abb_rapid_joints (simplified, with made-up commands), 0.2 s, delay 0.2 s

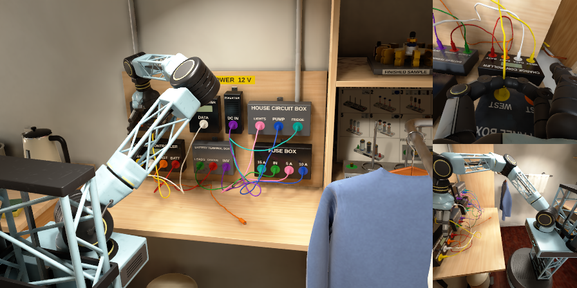R joints 40 51 90 97 -63 80 -43, 736 141 289, 23 -3 -97, -18 98 -7, 0, tips 0 -13 159, 30 98 174, 0 7 161, -30 99 174. Torso joints 461. Base. Camera -755 -720 836, 87 34 -35, 35 -94 -5
MoveAbsJ [39.6,51.2,90.2,96.9,-63.2,79.9,-43.5], v10, fine, tool0;
g_MoveTo 0.0;
Set_thumb [0.0,-13.0,159.2];
Set_index [30.3,98.4,174.2];
Set_middle [0.0,7.0,161.3];
Set_ring [-30.3,98.8,174.3];
Set_torso [461.5];
Set_base [0.0,0.0,0.0];

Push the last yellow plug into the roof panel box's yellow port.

MoveAbsJ [38.4,51.6,89.3,95.2,-63.6,80.0,-44.3], v40, fine, tool0;
Set_thumb [0.0,9.0,143.2];
Set_index [30.3,96.2,175.6];
Set_middle [0.0,-26.0,134.3];
Set_ring [-30.3,96.5,175.7];
